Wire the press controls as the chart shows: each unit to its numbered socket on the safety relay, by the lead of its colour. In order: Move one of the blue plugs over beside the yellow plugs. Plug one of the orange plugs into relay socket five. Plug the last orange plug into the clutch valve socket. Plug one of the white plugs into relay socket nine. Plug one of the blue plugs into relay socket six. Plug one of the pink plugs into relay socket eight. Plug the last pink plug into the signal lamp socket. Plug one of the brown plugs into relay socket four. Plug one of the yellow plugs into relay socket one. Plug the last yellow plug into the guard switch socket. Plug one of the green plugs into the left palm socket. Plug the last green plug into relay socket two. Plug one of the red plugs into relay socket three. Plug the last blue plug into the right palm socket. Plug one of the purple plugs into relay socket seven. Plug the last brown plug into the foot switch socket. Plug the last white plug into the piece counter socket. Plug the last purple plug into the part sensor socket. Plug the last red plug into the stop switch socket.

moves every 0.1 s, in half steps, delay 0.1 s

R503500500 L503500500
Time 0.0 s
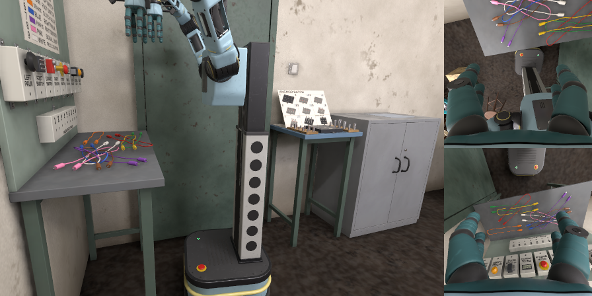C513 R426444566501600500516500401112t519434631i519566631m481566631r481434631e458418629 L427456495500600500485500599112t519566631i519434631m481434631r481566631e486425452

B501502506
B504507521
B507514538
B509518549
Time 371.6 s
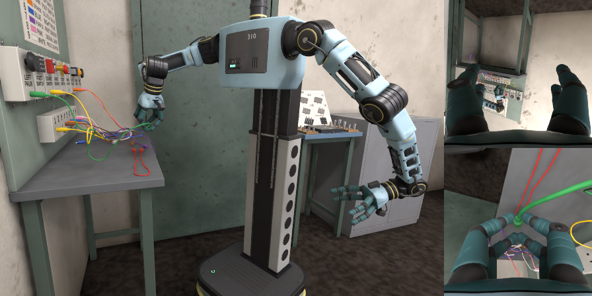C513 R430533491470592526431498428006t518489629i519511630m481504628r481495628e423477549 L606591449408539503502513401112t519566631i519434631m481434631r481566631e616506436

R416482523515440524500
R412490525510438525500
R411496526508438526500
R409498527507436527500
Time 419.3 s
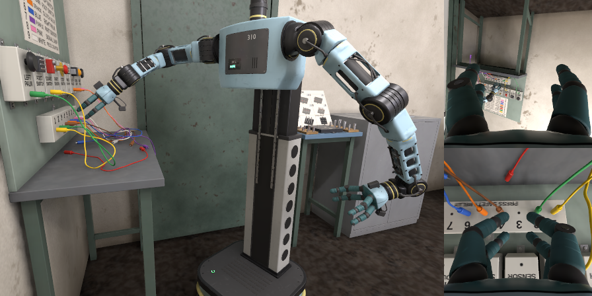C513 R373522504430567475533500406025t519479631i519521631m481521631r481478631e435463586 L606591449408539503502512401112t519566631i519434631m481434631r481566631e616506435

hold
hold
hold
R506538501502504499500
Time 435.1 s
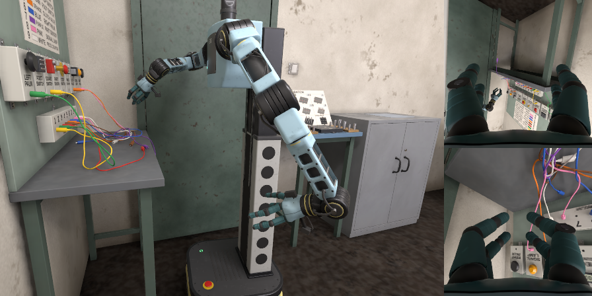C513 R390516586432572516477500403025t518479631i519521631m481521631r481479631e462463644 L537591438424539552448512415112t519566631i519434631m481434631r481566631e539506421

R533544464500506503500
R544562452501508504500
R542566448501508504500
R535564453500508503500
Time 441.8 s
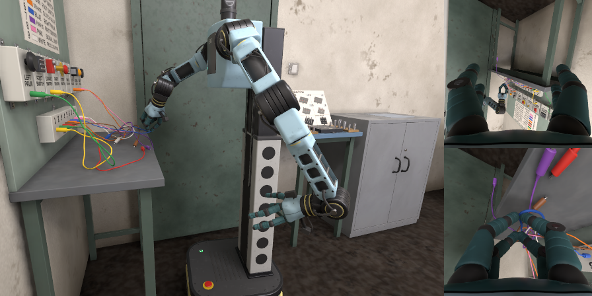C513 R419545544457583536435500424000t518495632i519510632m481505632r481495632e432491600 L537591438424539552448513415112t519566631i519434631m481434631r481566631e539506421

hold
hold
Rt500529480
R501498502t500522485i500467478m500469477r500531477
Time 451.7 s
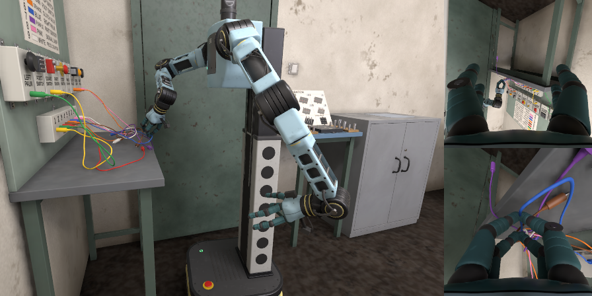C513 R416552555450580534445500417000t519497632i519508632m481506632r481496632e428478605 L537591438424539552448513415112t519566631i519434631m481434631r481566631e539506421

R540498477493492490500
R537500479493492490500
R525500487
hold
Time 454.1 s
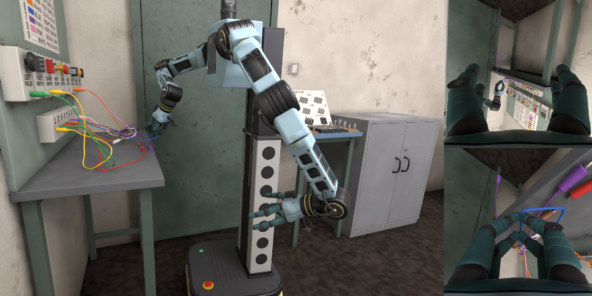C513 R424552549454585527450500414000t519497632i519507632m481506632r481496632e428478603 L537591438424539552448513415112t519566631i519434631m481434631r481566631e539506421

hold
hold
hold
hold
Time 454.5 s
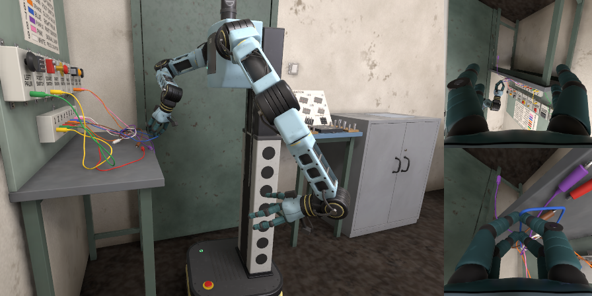C513 R424552549454585527450500414000t519497632i519507632m481506632r481496632e428478603 L537591438424539552448513415112t519566631i519434631m481434631r481566631e539506421

R503498500
R507492495500502500500
R512486489
R515482482500504500500
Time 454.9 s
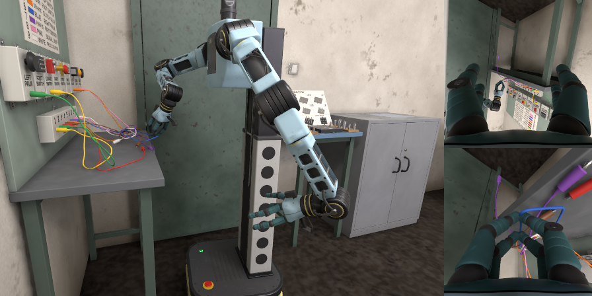C513 R425551549454585527449500414000t519497632i519507632m481506632r481496632e428478602 L537591438424539552448513415112t519566631i519434631m481434631r481566631e539506421

R518482480
R518482480500504500500
R518482480
R517484478499504498500
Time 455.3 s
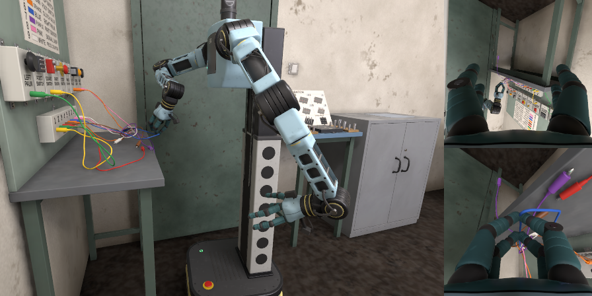C513 R428548545455585528447500415000t519497632i519507632m481506632r481496632e427479599 L537591438424539552448513415112t519566631i519434631m481434631r481566631e539506421

R518488477499504498500
R517492476499504498500e493498466
R517492476499504498500e491492463
R517492476499504498500e491490463
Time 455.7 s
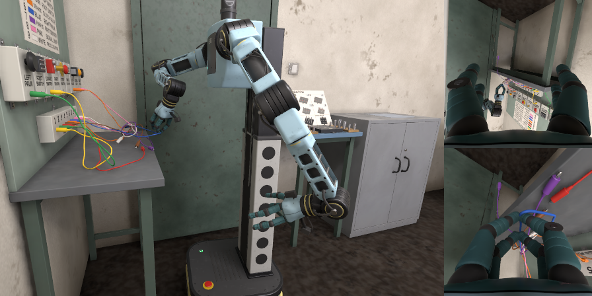C513 R430546541456585529445500416000t519497632i519507632m481506632r481496632e426480594 L537591438424539552448513415112t519566631i519434631m481434631r481566631e539506421

R515494477e493492466
R511496485499502498500e495492476
R507498493e498496490
hold
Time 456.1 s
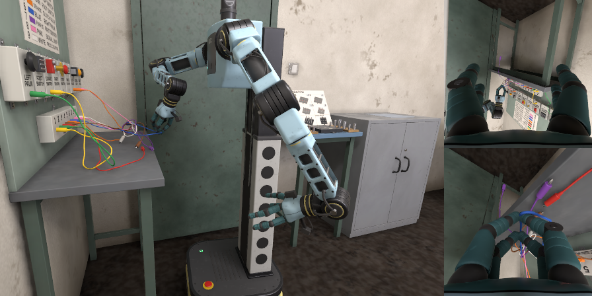C513 R433545537457586529444500417000t519497632i519507632m481506632r481496632e425478588 L537591438424539552448513415112t519566631i519434631m481434631r481566631e539506421

hold
hold
hold
hold
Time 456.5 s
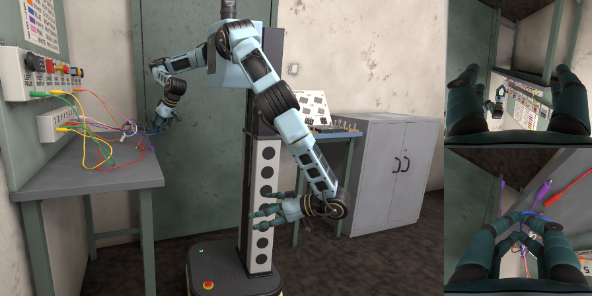C513 R433545537458586529444500417000t519497632i519507632m481506632r481496632e425478587 L537591438424539552448513415112t519566631i519434631m481434631r481566631e539506421

hold
hold
hold
hold
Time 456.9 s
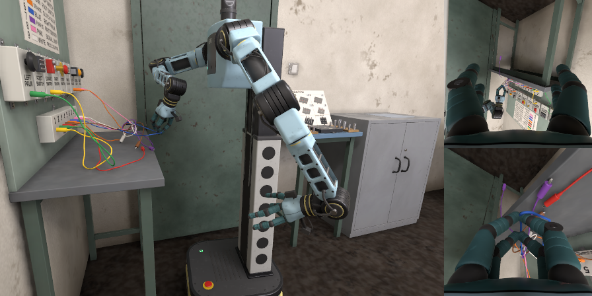C513 R433545537458586529444500417000t519497632i519507632m481506632r481496632e425478588 L537591438424539552448513415112t519566631i519434631m481434631r481566631e539506421

hold
hold
hold
hold
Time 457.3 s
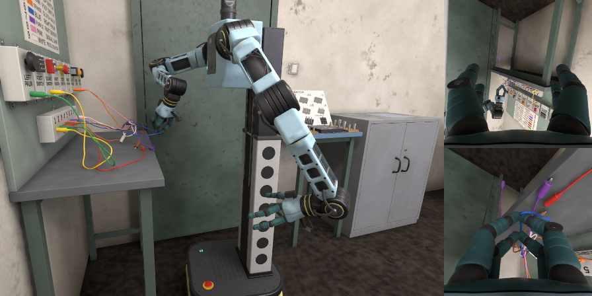C513 R433545537458586529444500417000t519497632i519507632m481506632r481496632e425478588 L537591438424539552448513415112t519566631i519434631m481434631r481566631e539506421

hold
hold
hold
hold
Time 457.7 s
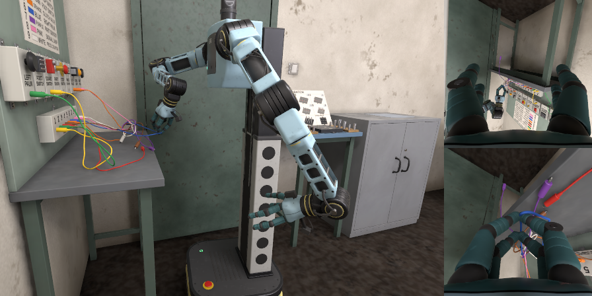C513 R433545537458586529444500417000t519497632i519507632m481506632r481496632e425478588 L537591438424539552448513415112t519566631i519434631m481434631r481566631e539506421

hold
hold
hold
hold
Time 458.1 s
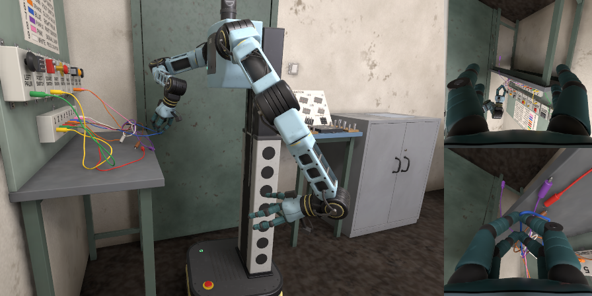C513 R433545537458586529444500417000t519497632i519507632m481506632r481496632e425478588 L537591438424539552448513415112t519566631i519434631m481434631r481566631e539506421

hold
hold
hold
hold
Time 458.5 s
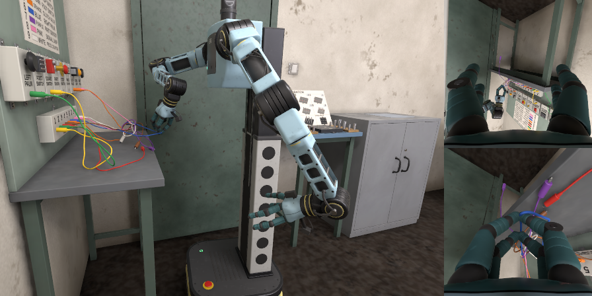C513 R433545537458586529444500417000t519497632i519507632m481506632r481496632e425478588 L537591438424539552448513415112t519566631i519434631m481434631r481566631e539506421

hold
hold
hold
hold
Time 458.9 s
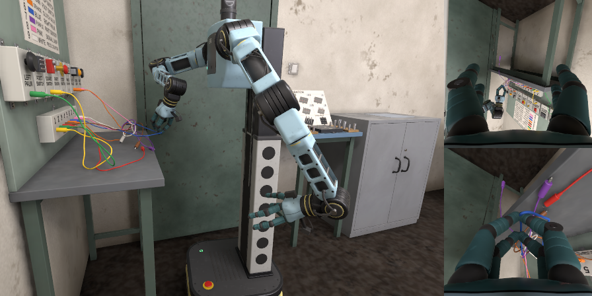C513 R433545537458586529444500417000t519497632i519507632m481506632r481496632e425478588 L537591438424539552448513415112t519566631i519434631m481434631r481566631e539506421

hold
hold
hold
hold
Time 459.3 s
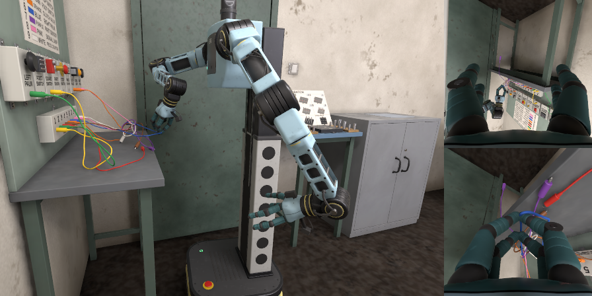C513 R433545537458586529444500417000t519497632i519507632m481506632r481496632e425478588 L537591438424539552448513415112t519566631i519434631m481434631r481566631e539506421

hold
hold
hold
hold
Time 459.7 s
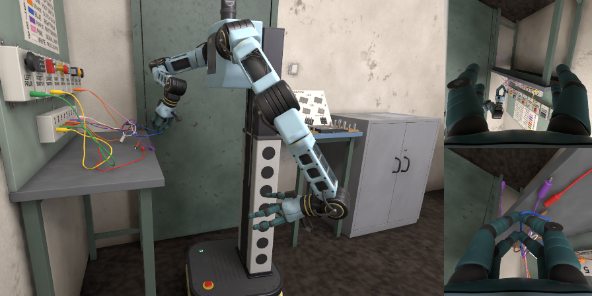C513 R433545537458586529444500417000t519497632i519507632m481506632r481496632e425478588 L537591438424539552448513415112t519566631i519434631m481434631r481566631e539506421

hold
hold
hold
hold
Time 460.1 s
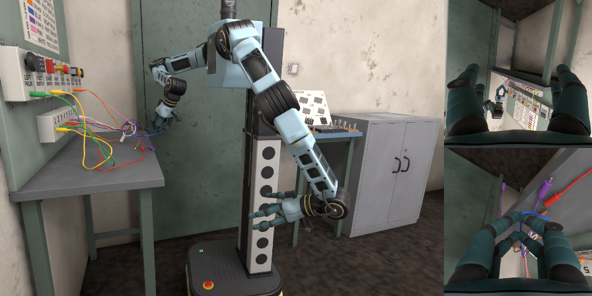C513 R433545537458586529444500417000t519497632i519507632m481506632r481496632e425478588 L537591438424539552448513415112t519566631i519434631m481434631r481566631e539506421

hold
hold
hold
hold
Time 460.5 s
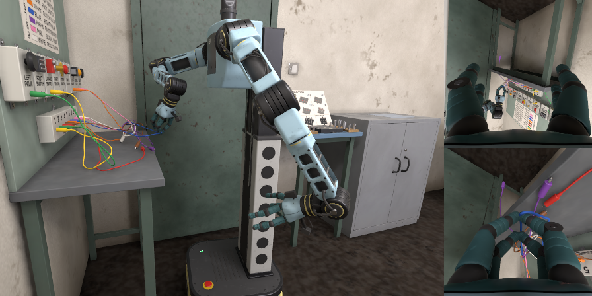C513 R433545537458586529444500417000t519497632i519507632m481506632r481496632e425478588 L537591438424539552448513415112t519566631i519434631m481434631r481566631e539506421

hold
hold
hold
R504502495500498500500
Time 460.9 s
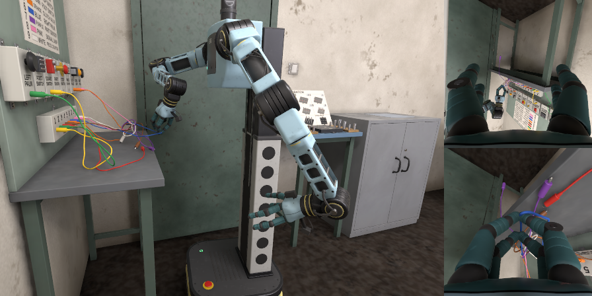C513 R433545537458586529444500417000t519497632i519507632m481506632r481496632e425478588 L537591438424539552448513415112t519566631i519434631m481434631r481566631e539506421

R505506487499496498500e497494482
R507508483e495490476
R506506481499496498500e494484475
R506506481499496498500e497492478
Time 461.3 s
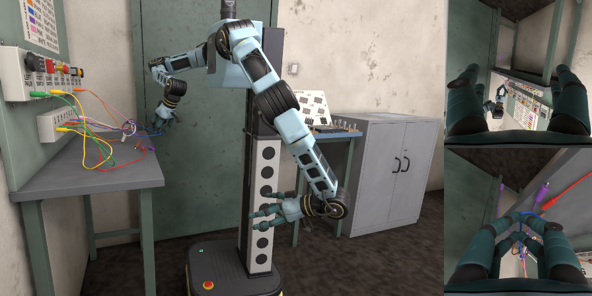C513 R433546534458586528445500417000t519497632i519507632m481506632r481496632e424478585 L537591438424539552448513415112t519566631i519434631m481434631r481566631e539506421

R506508481498496497500e499498481
R508508480496494498500
R506508481
R507508483499494498500
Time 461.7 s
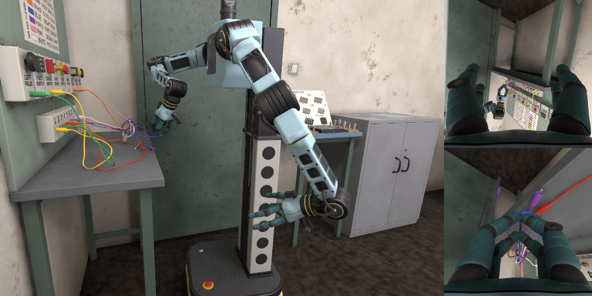C513 R434548530458587526447500415000t519497632i519507632m481506632r481496632e424477581 L537591438424539552448513415112t519566631i519434631m481434631r481566631e539506421

R507506483
R506504488499496498500
hold
hold
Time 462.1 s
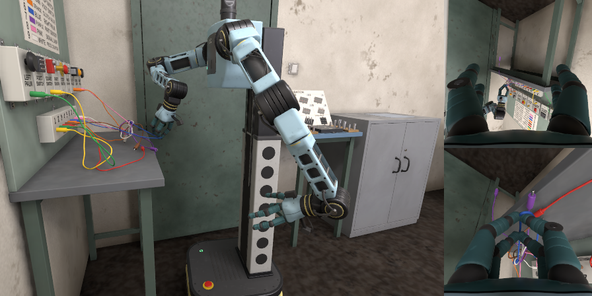C513 R434549528458587525449501414000t519497632i519507632m481506632r481496632e424478579 L537591438424539552448513415112t519566631i519434631m481434631r481566631e538506421

hold
hold
hold
hold
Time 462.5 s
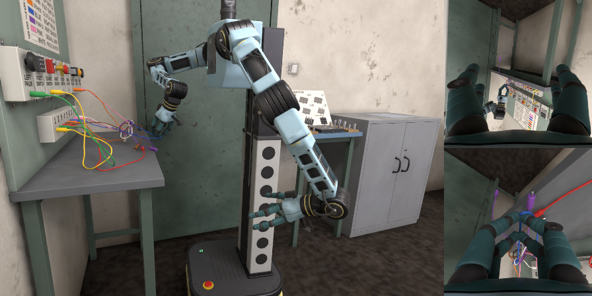C513 R434549528458587525449500414000t519497632i519507632m481506632r481496632e424478579 L537591438424539552448513415112t519566631i519434631m481434631r481566631e539506421

hold
hold
hold
hold
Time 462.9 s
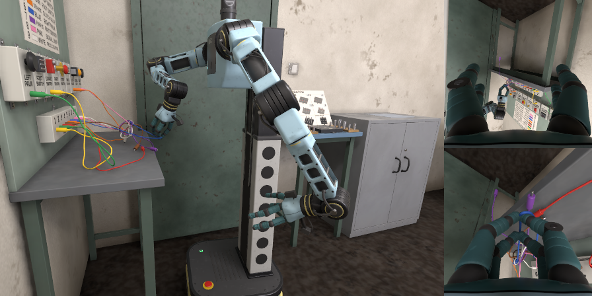C513 R434549527458587525450500414000t519497632i519507632m481506632r481496632e424478579 L537591438424539552448513415112t519566631i519434631m481434631r481566631e539506421

hold
hold
hold
hold
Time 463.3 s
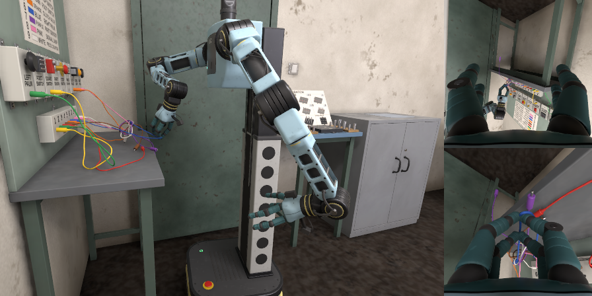C513 R434549527458587525450500414000t519497632i519507632m481506632r481496632e424478579 L537591438424539552448513415112t519566631i519434631m481434631r481566631e539506421

hold
hold
R497498517500498500500
R491498533500496500500
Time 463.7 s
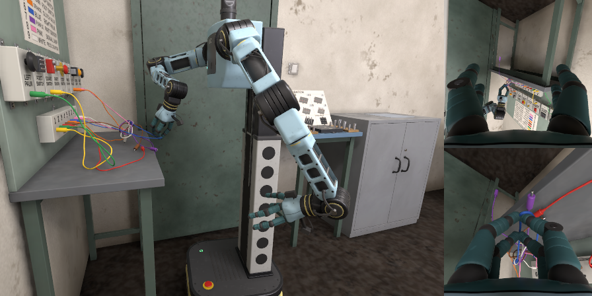C513 R434549528458587525450500414000t519497632i519507632m481506632r481496632e424478579 L537591438424539552448513415112t519566631i519434631m481434631r481566631e539506421

R485498545500494500500
R485500548500492500500
R483500549501492502500
R485500548501492502500
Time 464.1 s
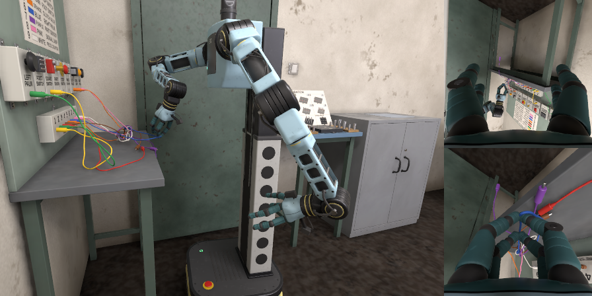C513 R432549535457587523453500412000t519497632i519507632m481506632r481496632e424476586 L537591438424539552448513415112t519566631i519434631m481434631r481566631e539506421

R485500552501490502500
R488500555500486500500
R488502560500484500500e509470562
R489504561500484500500
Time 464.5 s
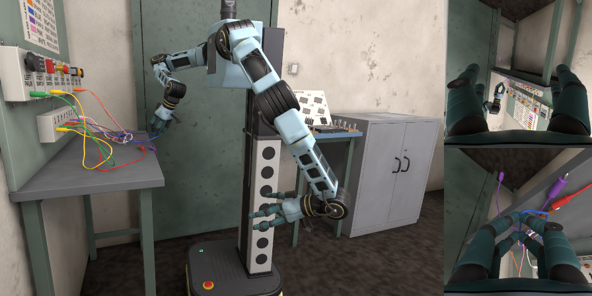C513 R429549544455587520460500408000t519497632i519507632m481506632r481496632e424473596 L537591438424539552448513415112t519566631i519434631m481434631r481566631e539506421

R488504560500484500500
R488502560500484500500e530488577
R488502560500484500500e540498584
R492502557500486500500e546502585
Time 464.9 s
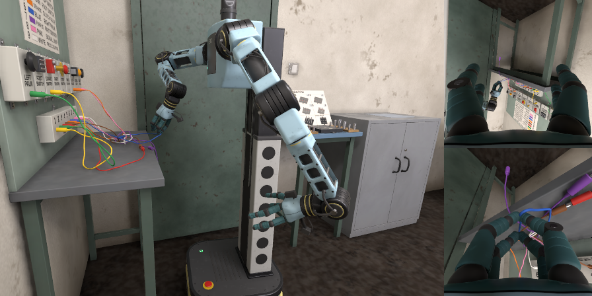C513 R426550554453587515469500405000t519497632i519507632m481506632r481496632e428468608 L537591438424539552448513415112t519566631i519434631m481434631r481566631e539506421

R494502541501490502500e534504559
hold
hold
hold
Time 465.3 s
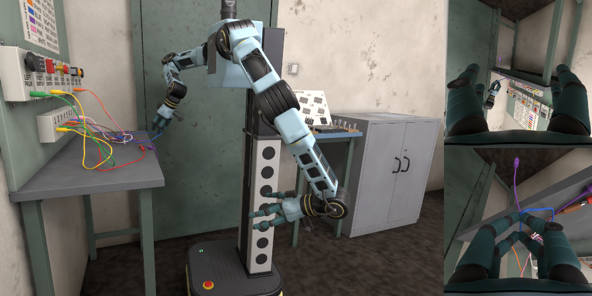C513 R425550560451587513475500403000t519497632i519507632m481506632r481496632e434468620 L537591438424539552448512415112t519566631i519434631m481434631r481566631e539506421

hold
hold
hold
hold
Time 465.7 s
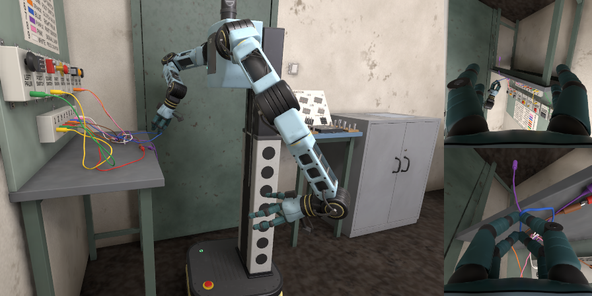C513 R425550560451586513475500403000t519497632i519507632m481506632r481496632e434469619 L537591438424539552448513415112t519566631i519434631m481434631r481566631e539506421

hold
hold
hold
hold
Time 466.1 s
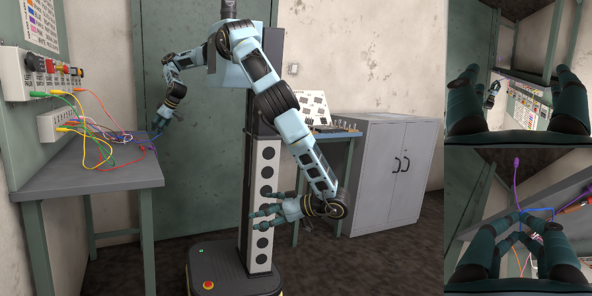C513 R425550560451586513475500403000t519497632i519507632m481506632r481496632e434469619 L537591438424539552448513415112t519566631i519434631m481434631r481566631e539506421

hold
hold
hold
hold
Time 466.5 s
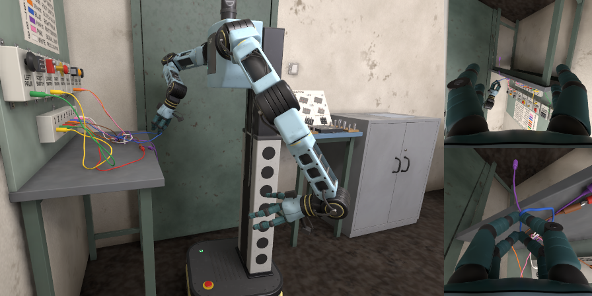C513 R425550560451586513475500403000t519497632i519507632m481506632r481496632e434469619 L537591438424539552448513415112t519566631i519434631m481434631r481566631e539506421

hold
hold
hold
hold
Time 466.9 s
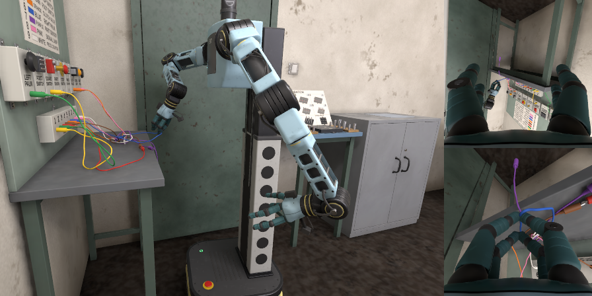C513 R425550560451586513475500403000t519497632i519507632m481506632r481496632e434469619 L537591438424539552448513415112t519566631i519434631m481434631r481566631e539506421

R502510510499496496500e514506520
R504520517497492492500e528512536
R505526524498488490500e540516550
R505526524498488490500e540514546
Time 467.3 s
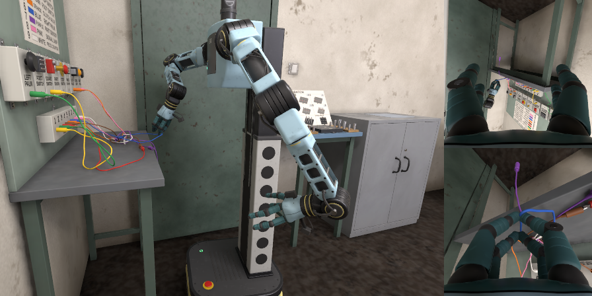C513 R425552562454588511478500403000t519497632i519507632m481506632r481496632e436470622 L537591438424539552448513415112t519566631i519434631m481434631r481566631e539506421

R504518519e529510531
hold
hold
hold
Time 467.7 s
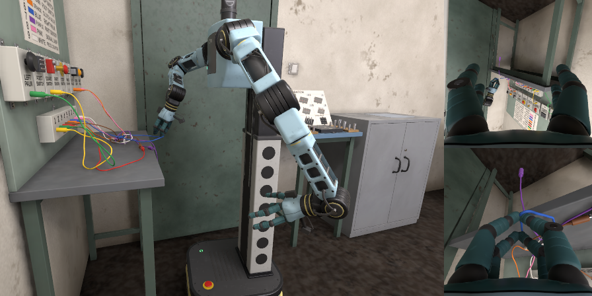C513 R426555565457590508482500402000t519497632i519507632m481506632r481496632e441472628 L537591438424539552448513415112t519566631i519434631m481434631r481566631e539506421

Rt500527481m500463470r500539468
Rt500518487i500471480m500473480r500528479
Rt500498496i500494494m500496494r500504493
Rt500485499i500511499m500513499r500485498
Rt500482500i500515500m500515500r500483500
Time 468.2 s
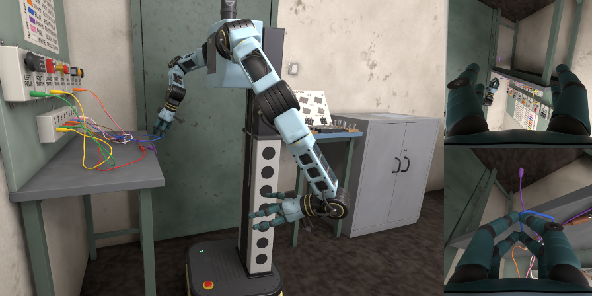C513 R426555565457590508482500402000t519494630i519507630m481507630r481495631e441472628 L537591438424539552448513415112t519566631i519434631m481434631r481566631e539506421

Rt500483501i500517501
Rt500492501i500509501m500508501
Rt500499500i500503500
Ri500499500
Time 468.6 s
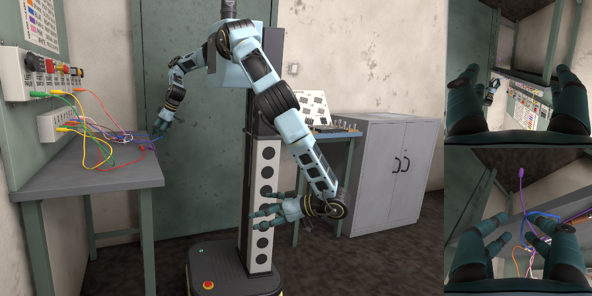C513 R426555565457590508482500402029t519477631i519522631m481520631r481481631e441472628 L537591438424539552448513415112t519566631i519434631m481434631r481566631e539506421

hold
hold
R500498500
R500496500499500498500
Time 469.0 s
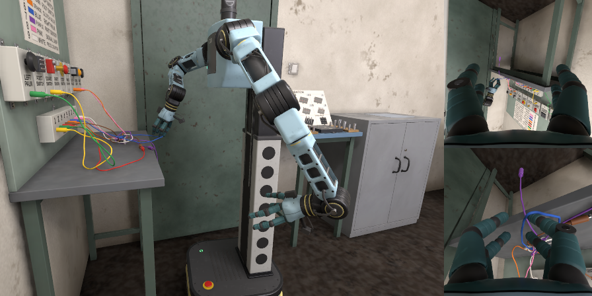C513 R426555565457590508482500402027t519478631i519522631m481521631r481479631e441472628 L537591438424539552448513415112t519566631i519434631m481434631r481566631e539506421

R493484497497508492500
R487472495496516483500
R481462494494520477500
R479456491494520477500
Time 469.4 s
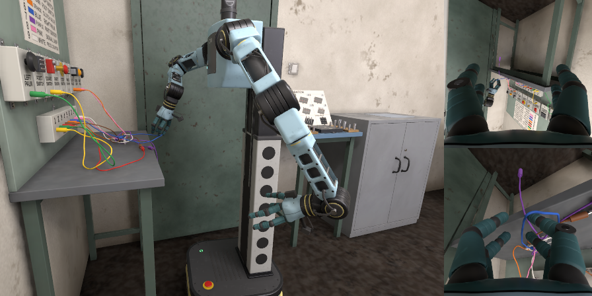C513 R425553564461592509478500403027t519478631i519521631m481521631r481479631e441470628 L537591438424539552448512415112t519566631i519434631m481434631r481566631e539506421

R475452486496514483500
R471446476497504492500
R466440465498492501500
R464436459501484509500
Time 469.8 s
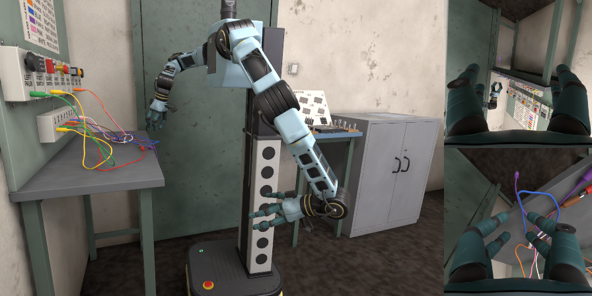C513 R421545561472596509469500405027t519478631i519521631m481521631r481479631e441466628 L537591438424539552448513415112t519566631i519434631m481434631r481566631e539506421

R463434455505478514500
R460432454504476517500e471470466
R459432453504476517500e474464467
R463436458503478515500
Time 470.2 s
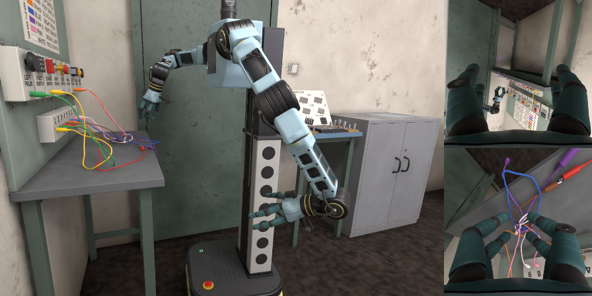C513 R414533553465593507481500402027t519478631i519521631m481521631r481479631e436461623 L537591438424539552448513415112t519566631i519434631m481434631r481566631e539506421

R475454471
R488476486499492506500
hold
hold
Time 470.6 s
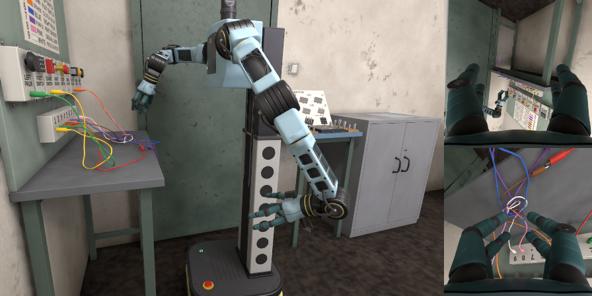C513 R408524547458591504490500400027t519478631i519521631m481521631r481479631e433457620 L537591438424539552448513415112t519566631i519434631m481434631r481566631e539506421

hold
hold
hold
Re501514502
Re505536504
